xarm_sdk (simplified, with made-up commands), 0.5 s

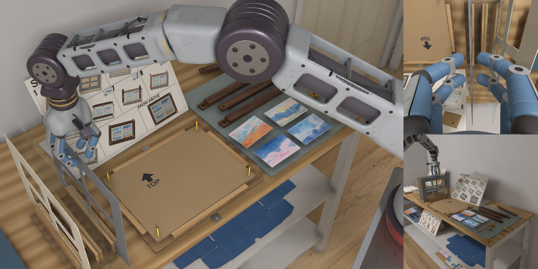R 896 219 1072, 0 0 -100, 34 94 0, 18, tips 18 -17 146, 18 17 147, -18 17 147, -18 -17 147. Base. Camera 273 751 1919, 35 -60 -72, -86 -50 0
arm.set_servo_cartesian([895.7, 219.4, 1072.2, -179.9, 0.1, 159.9])
arm.set_gripper_position(119)
arm.move_thumb(18.4, -16.8, 146.5)
arm.move_index(18.4, 16.8, 146.8)
arm.move_middle(-18.4, 16.8, 146.8)
arm.move_ring(-18.4, -16.8, 146.8)
base.move(0.0, 0.0, 0.0)

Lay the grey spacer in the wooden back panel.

arm.set_servo_cartesian([896.3, 219.3, 1055.7, -179.9, 0.1, 159.9])
arm.move_thumb(18.4, -17.4, 146.8)
arm.move_index(18.4, 16.8, 147.0)
arm.move_middle(-18.4, 16.8, 147.0)
arm.move_ring(-18.4, -16.8, 147.0)
base.move(0.0, 0.1, 0.0)
